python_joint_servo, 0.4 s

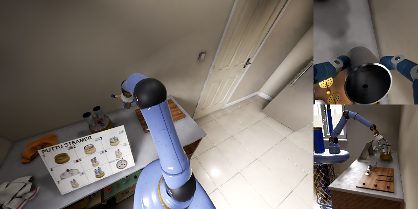R joints -10 27 -6 94 8 27 43, 669 65 245, 51 7 -85, 64 -69 34, 50, tips 0 -34 146, 27 16 146, -29 16 146. Torso joints 595. Base. Camera 16 116 785, 66 -31 -68, -42 -91 0
arm.servo_j([-0.177, 0.478, -0.102, 1.643, 0.132, 0.480, 0.742])
arm.gripper.move(0.050)
arm.move_thumb(0.000, -0.034, 0.146)
arm.move_index(0.027, 0.016, 0.146)
arm.move_middle(-0.029, 0.016, 0.146)
torso.move(0.595)
base.move(0.000, 0.000, 0.000)

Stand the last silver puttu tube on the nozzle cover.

arm.servo_j([-0.174, 0.477, -0.100, 1.644, 0.133, 0.479, 0.739])
arm.gripper.move(0.035)
arm.move_thumb(0.000, -0.013, 0.139)
arm.move_index(0.005, 0.001, 0.136)
arm.move_middle(-0.006, 0.000, 0.135)
base.move(0.002, 0.081, -0.002)
